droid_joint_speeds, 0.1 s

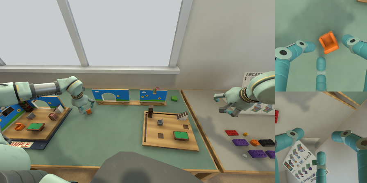R joints 104 54 -99 115 90 -88 76, 580 -279 229, 59 -4 -80, 78 28 56, 49, tips 0 -41 146, 25 15 147, -24 14 147. L joints 103 77 -121 103 -128 84 -28, 432 518 59, 11 17 -98, 83 -56 0, 43, tips 0 47 147, 18 -10 147, -18 -11 147. Torso joints 303. Base. Camera 107 27 590, 74 24 -63, 31 -95 0

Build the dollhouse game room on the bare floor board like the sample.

[0.00, 0.00, 0.00, 0.00, 0.00, 0.00, 0.00, 0.66, 0.000, 0.000, 0.000, 0.000, 0.000, 0.000, 0.000, 0.000, 0.000, -0.17, -0.02, -0.01, -0.06, 0.00, -0.20, 0.10, 0.70, 0.000, 0.000, 0.000, 0.000, 0.000, 0.000, 0.000, 0.000, 0.000, 0.000, 0.000, 0.000, 0.00]
